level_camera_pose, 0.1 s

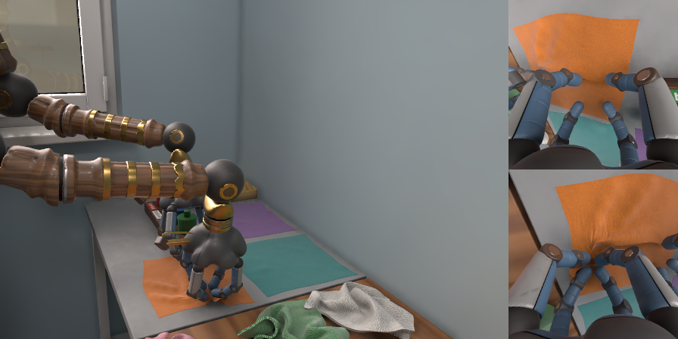R -82 542 842, -11 97 21, 44 -14 89, 18, tips 0 -20 174, 17 0 173, 0 17 173, -17 0 173. L -142 522 982, 13 94 -31, -88 26 39, 62, tips 0 42 179, 40 0 179, 0 -40 179, -39 0 179. Base. Camera 1341, 1 30 96, 100 -3 0
R480635461489597521544486589018t500500500i500500500m500500500r500500500 L465630496513594469412526539062t500500500i500500500m500500500r500500500 B500500500

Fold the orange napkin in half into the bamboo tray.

R480636460489598516544490589022t500497502i504500503m500504503r496500503 L464630495513594469412526539063i502500500m500498500r498500500
